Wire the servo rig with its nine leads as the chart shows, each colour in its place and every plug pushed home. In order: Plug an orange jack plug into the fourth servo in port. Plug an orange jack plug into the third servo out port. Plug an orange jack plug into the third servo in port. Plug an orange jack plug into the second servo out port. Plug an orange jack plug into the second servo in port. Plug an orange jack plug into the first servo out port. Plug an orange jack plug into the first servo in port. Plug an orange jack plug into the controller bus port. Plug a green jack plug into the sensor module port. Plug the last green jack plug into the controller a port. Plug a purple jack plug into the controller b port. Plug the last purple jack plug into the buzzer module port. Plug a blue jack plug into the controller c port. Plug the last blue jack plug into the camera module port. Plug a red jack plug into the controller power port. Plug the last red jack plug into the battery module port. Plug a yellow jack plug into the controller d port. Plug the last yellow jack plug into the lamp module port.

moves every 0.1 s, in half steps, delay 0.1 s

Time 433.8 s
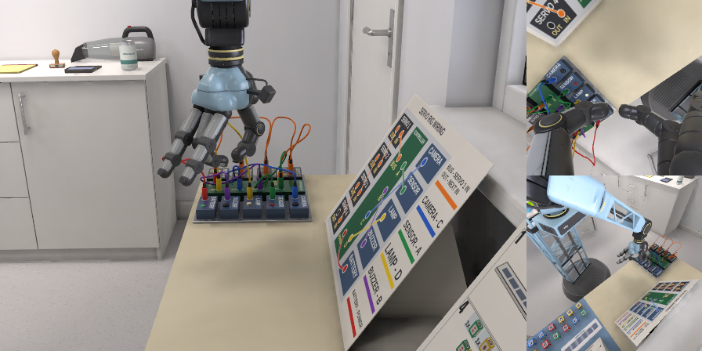C520 R479580486501600502432502427014t500480658i530625657m500517660r470622659e473438398

R442462454e458434484
R458474469e468450494
R479488484
R492496493
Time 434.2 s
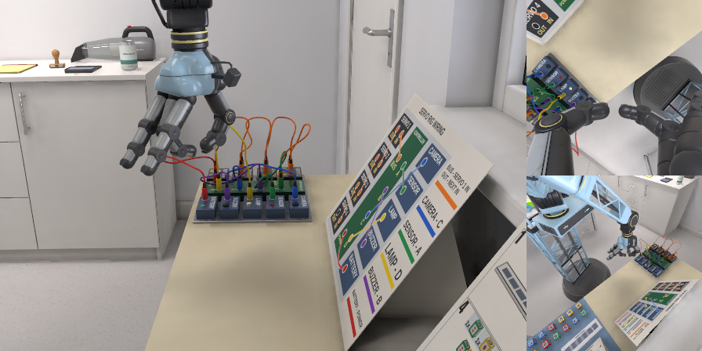C520 R468573477502600501432502427013t500480658i530625657m500517660r470622659e464424394

hold
hold
hold
hold
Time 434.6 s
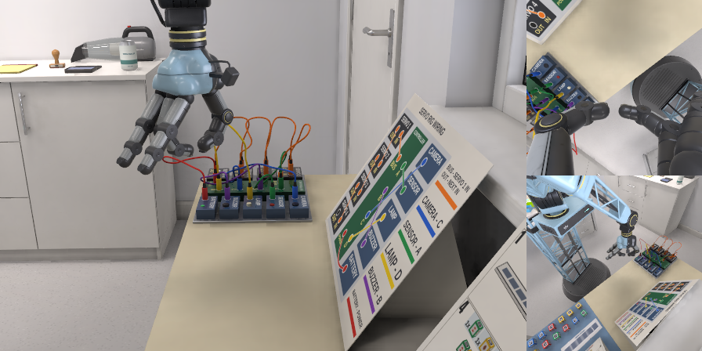C520 R467573477501600501432501427013t500480658i530625657m500517660r470622659e464423394

hold
hold
hold
hold
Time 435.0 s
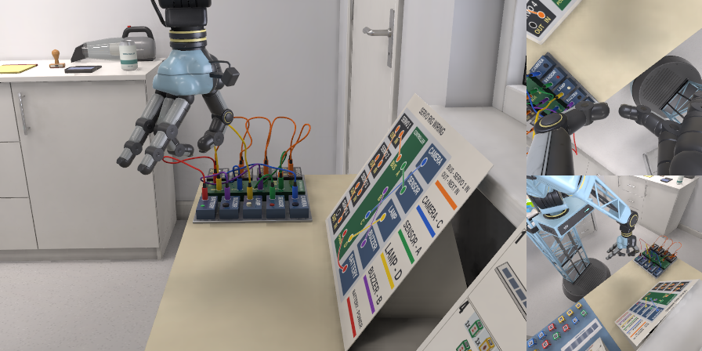C520 R467573477501600500432501427013t500480658i530625657m500517660r470622659e464423394

hold
hold
hold
hold
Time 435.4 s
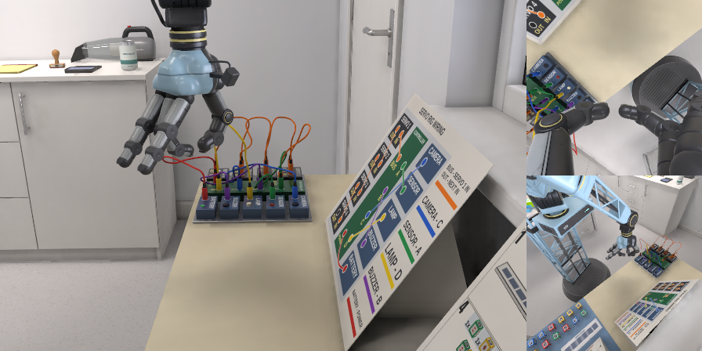C520 R467573477501600500432501427013t500480658i530625657m500517660r470622659e464423394

done
